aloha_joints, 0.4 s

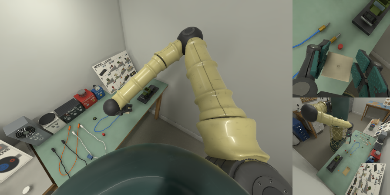R joints 106 15 62 130 63 89 140, 566 28 906, 54 -23 -81, -38 -92 0, 55. Torso joints 642. Base. Camera 127 -18 1488, 64 -15 -75, -23 -97 0
[1.858, 0.267, 1.089, 2.274, 1.099, 1.560, 2.452, 0.49, 0.642, 0.000, 0.000, 0.000]

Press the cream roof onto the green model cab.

[1.894, 0.403, 1.053, 2.199, 1.128, 1.527, 2.380, 0.41, 0.642, 0.000, 0.000, 0.000]
